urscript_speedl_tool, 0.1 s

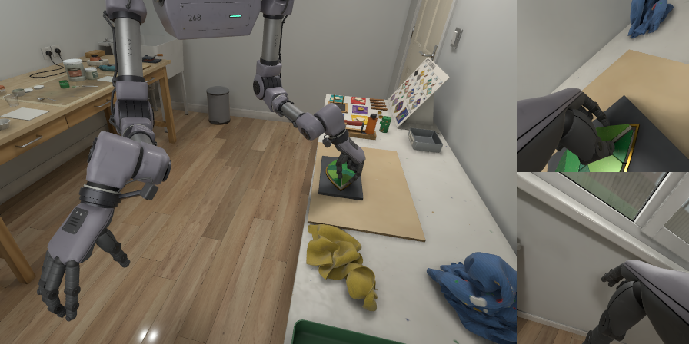R -267 447 326, 5 99 -13, -42 -10 -90, 96, tips 15 -12 123, 26 105 124, 5 106 125, -16 106 122, -40 102 103. L 315 573 856, -6 100 4, -96 -7 28, 13, tips 14 -26 124, 22 -63 126, 5 -45 64, -12 -42 57, -28 -39 52. Base. Camera 620, 1 55 84, 100 -2 0

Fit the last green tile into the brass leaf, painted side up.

speedl(in_tool([0.000, 0.000, 0.000, 0.00, 0.00, 0.00]), a=5) # right
rq_move(0) # right
set_thumb([0.000, 0.000, 0.000]) # right
set_index([0.000, 0.000, 0.000]) # right
set_middle([0.000, 0.000, 0.000]) # right
set_ring([0.000, 0.000, 0.000]) # right
set_little([0.000, 0.000, 0.000]) # right
speedl(in_tool([0.001, -0.010, 0.007, -0.44, -0.04, 0.00]), a=5) # left
rq_move(255) # left
set_thumb([0.000, 0.000, 0.000]) # left
set_index([0.000, 0.000, 0.000]) # left
set_middle([0.000, 0.000, 0.000]) # left
set_ring([0.000, 0.000, 0.000]) # left
set_little([0.000, 0.000, 0.000]) # left
set_base([0.000, 0.000, 0.00])
